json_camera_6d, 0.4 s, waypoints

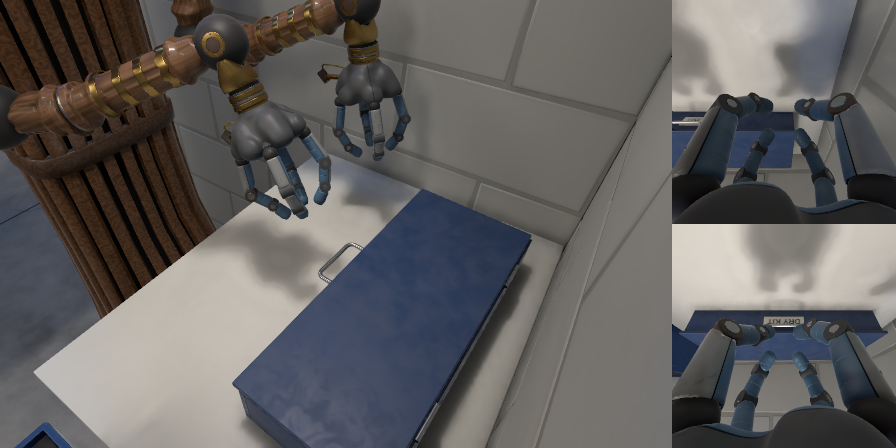R -63 -38 746, 39 84 37, 92 -39 -9, 44, tips 0 -31 179, 32 0 179, 0 32 179, -32 0 179. L 81 -169 908, 15 80 57, -13 -56 82, 49, tips 0 34 179, 35 0 179, 0 -35 179, -35 0 179. Base. Camera 667, 1 -73 -68
{"right": {"position": [-0.063, -0.038, 0.746], "rotation": [-0.070, -0.375, 0.924, 0.916, -0.391, -0.089], "gripper": 0.044, "thumb": [0.000, -0.031, 0.179], "index": [0.032, 0.000, 0.179], "middle": [0.000, 0.032, 0.179], "ring": [-0.032, 0.000, 0.179]}, "left": {"position": [0.081, -0.169, 0.908], "rotation": [-0.980, 0.198, -0.021, -0.131, -0.560, 0.818], "gripper": 0.049, "thumb": [0.000, 0.034, 0.179], "index": [0.035, 0.000, 0.179], "middle": [0.000, -0.035, 0.179], "ring": [-0.035, 0.000, 0.179]}, "base": [0.000, 0.000, 0.000]}

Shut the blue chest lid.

{"right": {"position": [-0.069, -0.047, 0.744], "rotation": [-0.069, -0.373, 0.925, 0.919, -0.386, -0.087], "gripper": 0.044, "thumb": [0.000, -0.032, 0.179], "index": [0.031, 0.000, 0.179], "middle": [0.000, 0.032, 0.179], "ring": [-0.031, 0.000, 0.179]}, "left": {"position": [0.081, -0.169, 0.907], "rotation": [-0.980, 0.198, -0.021, -0.131, -0.560, 0.818], "gripper": 0.049, "thumb": [0.000, 0.034, 0.179], "index": [0.035, 0.000, 0.179], "middle": [0.000, -0.035, 0.179], "ring": [-0.035, 0.000, 0.179]}, "base": [0.000, 0.000, 0.000]}
